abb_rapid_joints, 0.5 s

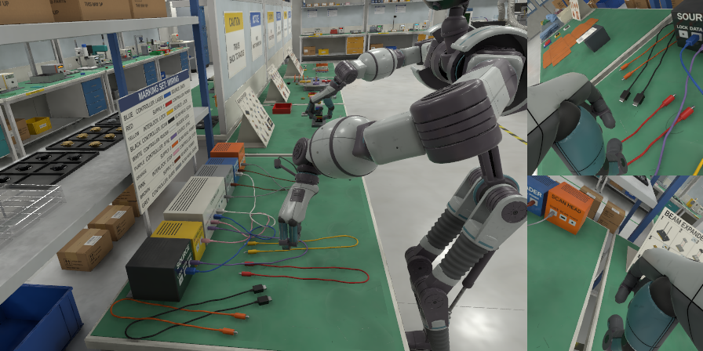R joints 123 102 -115 131 52 -57 50, 495 -494 187, 0 0 -100, 99 -17 0, 10, tips 24 37 133, 26 80 136, 8 54 93. L joints 112 66 -119 121 51 -94 140, 566 422 91, 2 -1 -100, -21 -98 0, 8, tips 24 -38 133, 26 -79 135, 8 -54 93. Torso joints 510. Base. Camera 493 1275 675, 15 -90 -40, -99 -14 -5
T_ROB_R: MoveAbsJ [122.6,102.3,-115.2,131.4,52.5,-56.6,49.8], vmax, fine, tool0;
T_ROB_R: g_MoveTo 10.2;
T_ROB_R: Set_thumb [24.2,36.7,133.4];
T_ROB_R: Set_index [26.0,80.3,135.5];
T_ROB_R: Set_middle [8.0,54.3,93.0];
T_ROB_L: MoveAbsJ [111.7,66.0,-119.1,121.1,50.9,-94.0,140.1], vmax, fine, tool0;
T_ROB_L: g_MoveTo 8.1;
T_ROB_L: Set_thumb [24.3,-38.0,133.4];
T_ROB_L: Set_index [26.3,-78.6,135.0];
T_ROB_L: Set_middle [8.3,-54.3,93.2];
Set_torso [509.9];
Set_base [0.0,0.0,0.0];

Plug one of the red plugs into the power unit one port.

T_ROB_R: MoveAbsJ [122.6,102.4,-115.2,131.4,52.6,-56.4,49.7], vmax, fine, tool0;
T_ROB_R: Set_thumb [23.9,36.2,133.2];
T_ROB_R: Set_index [26.6,80.8,135.4];
T_ROB_R: Set_middle [8.0,54.4,93.2];
T_ROB_L: MoveAbsJ [105.3,58.0,-119.0,112.1,55.9,-93.5,152.7], vmax, fine, tool0;
T_ROB_L: Set_thumb [24.3,-37.9,133.5];
T_ROB_L: Set_index [26.3,-79.0,135.3];
T_ROB_L: Set_middle [8.0,-54.3,92.6];
